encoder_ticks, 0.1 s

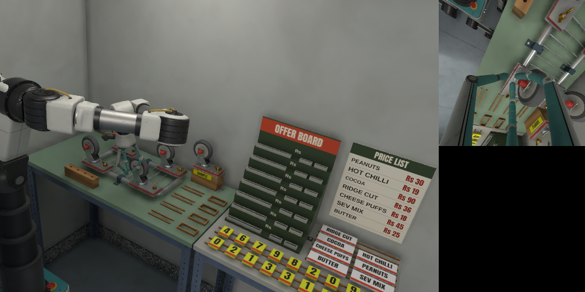R joints 88 64 -102 125 -109 75 -115, 401 -215 130, 17 0 -99, 99 0 17, 16, tips 0 -14 199, 12 8 200, -12 8 200. Torso joints 428. Base. Camera -636 -1120 981, 81 39 -45, 49 -86 13
3048,2771,888,3475,811,2903,740,16,0,-14,199,12,8,200,-12,8,200,428,0,0,2048

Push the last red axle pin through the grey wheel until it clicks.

3067,2780,891,3483,836,2913,733,25,0,-21,199,18,11,200,-18,11,200,422,0,0,2048
